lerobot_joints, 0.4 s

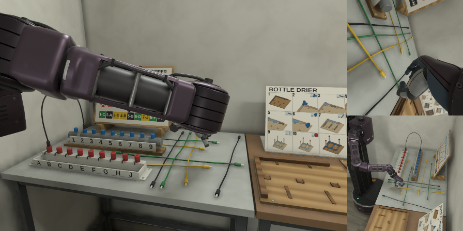R joints 61 52 -77 90 38 -51 15, 589 -277 101, 17 -41 -90, 89 46 -5, 11, tips 14 22 91, 14 56 92, 5 36 62, -8 34 55, -18 33 50. Torso joints 711. Base. Camera -113 -548 420, 83 48 -27, 50 -87 -1
{"j1.pos": 61.1, "j2.pos": 52.2, "j3.pos": -76.8, "j4.pos": 89.6, "j5.pos": 37.9, "j6.pos": -51.5, "j7.pos": 15.1, "grip.pos": 14, "thumb_x.pos": 14.5, "thumb_y.pos": 22.3, "thumb_z.pos": 90.6, "index_x.pos": 14.3, "index_y.pos": 56.0, "index_z.pos": 91.6, "middle_x.pos": 5.4, "middle_y.pos": 36.1, "middle_z.pos": 62.0, "ring_x.pos": -8.4, "ring_y.pos": 34.0, "ring_z.pos": 55.4, "little_x.pos": -18.3, "little_y.pos": 32.9, "little_z.pos": 49.6, "t1.pos": 711.3, "forward.pos": 0.0, "left.pos": 0.0, "turn_left.pos": 0.0}

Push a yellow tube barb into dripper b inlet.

{"j1.pos": 54.5, "j2.pos": 46.6, "j3.pos": -76.7, "j4.pos": 80.9, "j5.pos": 22.3, "j6.pos": -44.1, "j7.pos": 20.3, "grip.pos": 14, "thumb_x.pos": 14.5, "thumb_y.pos": 22.2, "thumb_z.pos": 90.6, "index_x.pos": 14.5, "index_y.pos": 56.4, "index_z.pos": 91.6, "middle_x.pos": 5.4, "middle_y.pos": 36.3, "middle_z.pos": 61.6, "ring_x.pos": -8.4, "ring_y.pos": 34.0, "ring_z.pos": 55.5, "little_x.pos": -17.9, "little_y.pos": 32.9, "little_z.pos": 49.1, "t1.pos": 711.4, "forward.pos": -0.1, "left.pos": 0.1, "turn_left.pos": 0.0}
